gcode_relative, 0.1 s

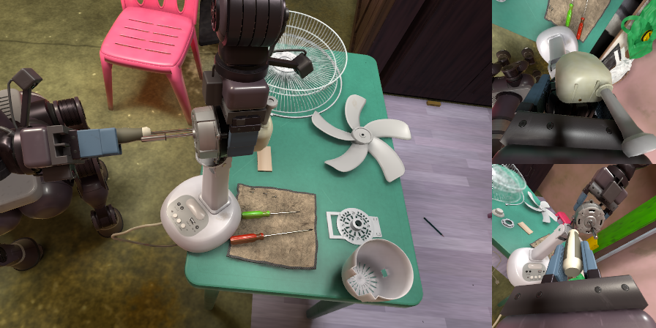R 467 340 1026, 22 98 -5, 51 -7 85, 25. L 532 516 1053, 20 -12 -97, 96 -20 22, 74. Camera 788 368 1447, -42 30 -86, 43 90 10

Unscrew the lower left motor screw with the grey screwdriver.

T1 G91 G1 X0.4 Y-0.2 Z1.3 A-2.8 B-12.5 C0.7 S0.0
T2 G91 G1 X0.0 Y0.0 Z0.0 A0.0 B0.0 C0.0 S65.0
